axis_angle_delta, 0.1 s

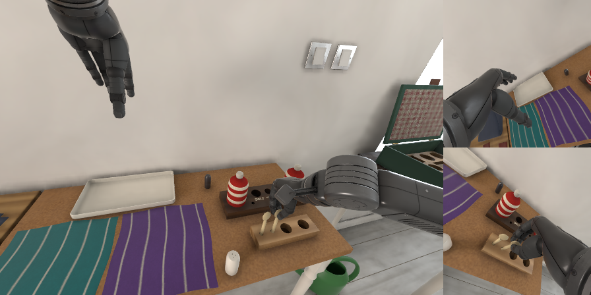R 427 -300 107, 1 0 -100, 100 -7 1, 1, tips 15 38 124, 24 55 125, 6 54 125, -9 40 59, -21 39 54. L 535 24 384, 0 0 -100, -100 0 0, 96, tips 15 12 123, 21 -106 124, 4 -106 125, -13 -107 122, -28 -104 102. Base. Head -19 19. Camera 187 -33 479, 80 -31 -51, -32 -94 7

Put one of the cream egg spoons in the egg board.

right position: 0.0 0.0 0.8; gripper: 0.0; thumb: 0.1 1.2 -0.4; index: -0.1 -0.7 -0.3; middle: 0.0 -0.5 -0.3; ring: 0.0 0.1 -0.2; little: 0.0 0.1 -0.1
left position: 0.0 0.0 0.0
base: 0.0 0.0 0.0
